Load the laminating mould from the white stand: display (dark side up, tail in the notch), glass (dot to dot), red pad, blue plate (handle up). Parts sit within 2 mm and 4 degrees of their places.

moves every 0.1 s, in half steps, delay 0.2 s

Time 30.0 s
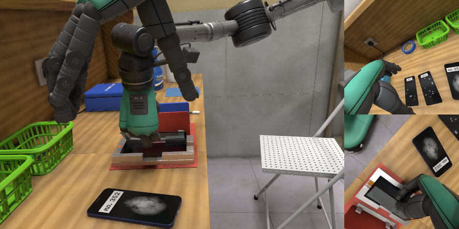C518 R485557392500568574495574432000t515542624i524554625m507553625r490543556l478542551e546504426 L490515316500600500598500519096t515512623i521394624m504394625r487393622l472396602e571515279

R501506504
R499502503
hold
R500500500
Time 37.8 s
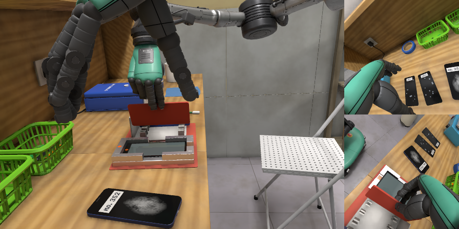C518 R488545408502594535497535407000t515540624i524554625m506554625r490542556l478542551e560502450 L490515316500600500598500519096t515512623i521394624m504394625r487393622l472396602e571515279

R494518458535498498500
R492520460538498499500
R493524461538500499500
R494526463535500498500
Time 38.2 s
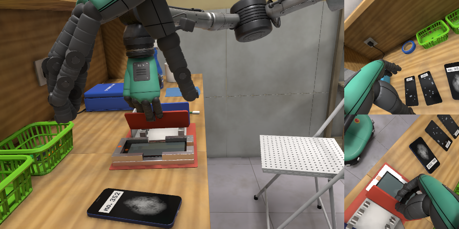C518 R487548401503583555498556417000t515540624i524554625m506554625r490542556l478542551e552502439 L490515316500600500598500519096t515512623i521394624m504394625r487393622l472396602e571515279

R495524467531500499500
R494522470529500500500
R494518477522500500500
R495514482514498500500
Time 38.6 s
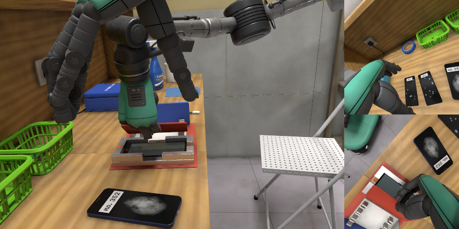C518 R485553393504564577498577436000t515540624i524554625m506554625r490542556l478542551e546503425 L490515316500600500598500519096t515512623i521394624m504394625r487393622l472396602e571515279

hold
R499502496
hold
R500500500500500500500
